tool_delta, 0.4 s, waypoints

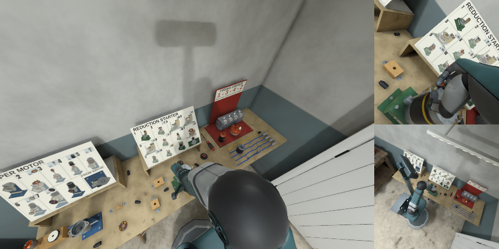R -52 742 244, 4 100 7, -56 -3 83, 7, tips 18 32 106, 18 63 108, 6 44 73. Base. Head 62 50. Camera 961, 0 77 64, 100 0 0

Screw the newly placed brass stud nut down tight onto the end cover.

R498501499501486479501t499500499i500500500m500500501 B500500500
